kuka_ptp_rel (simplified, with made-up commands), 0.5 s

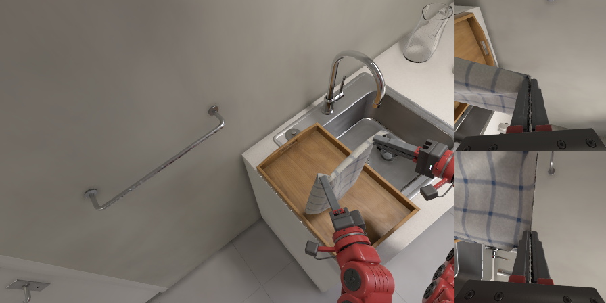R joints 74 14 2 32 86 -34 82, 506 -444 1258, 95 19 -26, 27 -1 96, 2. L joints -68 11 24 35 -1 -36 -40, 507 -264 1257, 88 -43 -20, 26 8 96, 3. Torso joints 750. Camera 339 -16 1924, 51 -14 -85, -56 -81 -20

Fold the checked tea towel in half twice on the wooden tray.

R: PTP_REL {A1 -3.16, A2 -0.26, A3 2.61, A4 -0.69, A5 1.69, A6 0.93, A7 -2.09}
R: GRIP(0.0)
L: PTP_REL {A1 0.61, A2 -0.48, A3 -0.32, A4 -0.65, A5 -0.12, A6 1.12, A7 0.39}
L: GRIP(0.1)
